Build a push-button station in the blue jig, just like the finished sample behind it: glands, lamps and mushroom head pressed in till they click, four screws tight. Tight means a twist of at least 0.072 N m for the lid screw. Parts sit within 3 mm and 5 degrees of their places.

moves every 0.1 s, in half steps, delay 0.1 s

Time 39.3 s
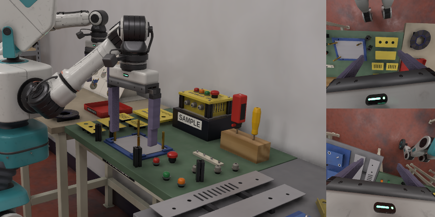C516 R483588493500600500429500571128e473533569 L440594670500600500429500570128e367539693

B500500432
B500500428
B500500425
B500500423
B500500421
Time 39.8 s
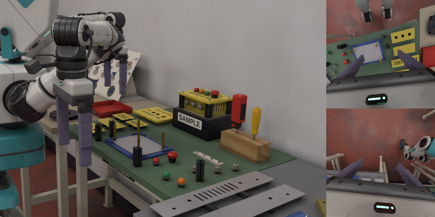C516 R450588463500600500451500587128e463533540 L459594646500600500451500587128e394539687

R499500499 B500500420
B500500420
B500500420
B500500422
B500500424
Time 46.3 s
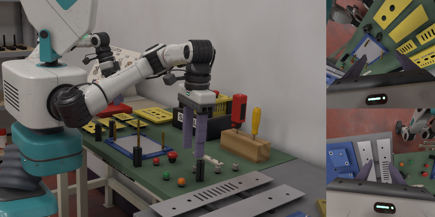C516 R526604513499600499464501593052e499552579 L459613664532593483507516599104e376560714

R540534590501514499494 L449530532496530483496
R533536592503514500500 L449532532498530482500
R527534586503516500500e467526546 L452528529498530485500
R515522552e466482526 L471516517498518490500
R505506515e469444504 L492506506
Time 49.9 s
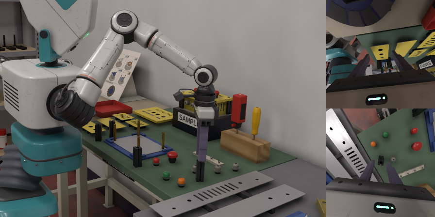C516 R536629562500600500497500600046e472528584 L419636688542571443580500560085e321586698

R500558500
R500548500500500500500e524512497
R500536500
R500520500
hold
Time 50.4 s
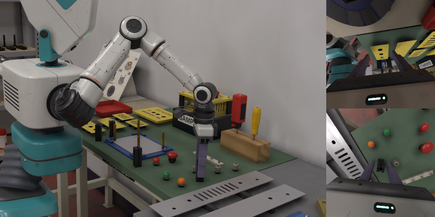C516 R536642562499600500496500600046e478532584 L419636688542571443580500560085e321586698

hold
R500498500500500500460
R500500500500500500460
R500500500500500500460
hold
R500500500500500500469
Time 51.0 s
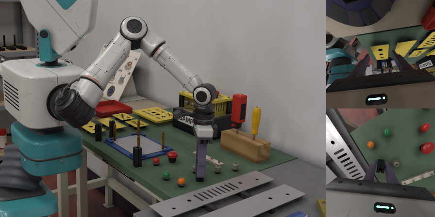C516 R536642562500600500496500600024e478532584 L419636688542571443580500560085e321586698

hold
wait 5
R500482500
R500462500
R500446500
R500442500
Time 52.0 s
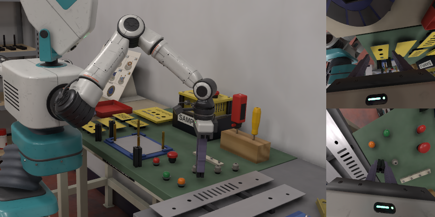C516 R536637562500600500496500600024e476531584 L419636688542571443580500560085e321586698

R500452500e483484492
R500468500
R500484500
hold
hold
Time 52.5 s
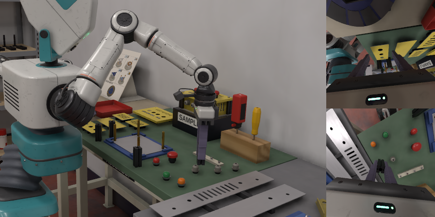C516 R536627562500600500496500600024e472527584 L419636688542571443580500560085e321586698

hold
R495484479498498509500
R488464457495498517500
R481452432491498524500
R473446414487500529500e535512486
R468446404483500531500e538516485
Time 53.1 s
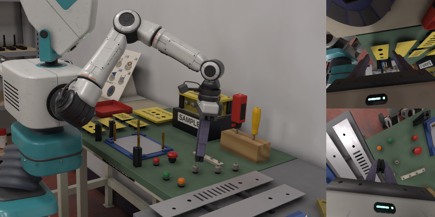C516 R533620553488599496494503600024e475527580 L419636688542571443580500560085e321586698

R465450401479500529500e536510478
R461450400477502531500e533508476
R458450403476502529500e531512477
R456448406476502529500e527512482
R455444410475502531500e528512484
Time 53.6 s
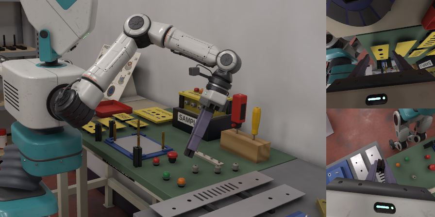C516 R523606526461590479493520598024e485530574 L419636688542571443580500560085e321586698

R453440417475500531500e522512488
R452436424476500529500e518514492
R451430434476502529500e515512495
R453424444475502531500e511510499
R454416456476500532500e507510504
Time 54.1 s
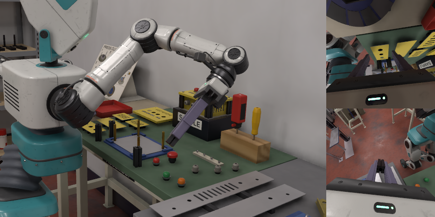C516 R510588503438568462486539591024e490533571 L419636688542571443580500560085e321586698

R456410468476500532500e503510508
R458406484479500532500e499508513
R457400496479502532500e495506517
R458396513479506532500e493506523
R460396529480508534500e496518531
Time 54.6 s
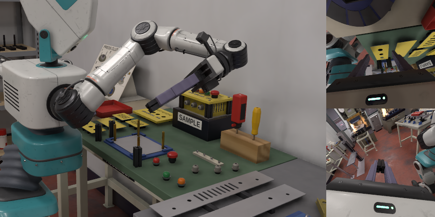C516 R498563496421537451473551582024e490534573 L419636688542571443580500560085e321586698

R463402544483510531500e502538545
R463408558484514526500e507552549
R465416571484518523500e508558548
R466424582487520520500e509562543
R468436589490522518500e512568538
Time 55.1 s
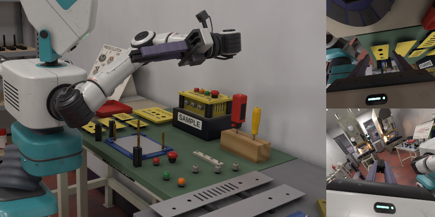C516 R487536510410507457468556576024e490544585 L419636688542571443580500560085e321586698

R468448598491524513500e518582530
R471460603491526510500e529600518
R474472609490526508500e537608504
R477486612492528503500e538606488
R481498613493528499500e538600473
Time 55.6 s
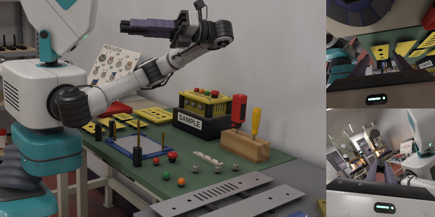C516 R478522537403494478479560577024e496568592 L419636688542571443580500560085e321586698

R486510614494528495500e543592455 Le501500499
R488524611495530490500e541580443
R492538607495530487500e541568431
R497548605496528483500e539556422
R501558600498524479500e537540415
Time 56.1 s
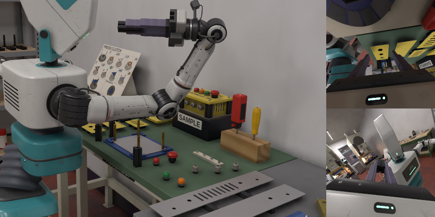C516 R474527569400501504503565576024e506592580 L419636688542571443580500560085e321587698

R503566595496522475500e533522416
R507570587496522472500e529504421
R511574577496518469500e525488428
R512576567496514466500e520480437
R513574560494512465500e516470450
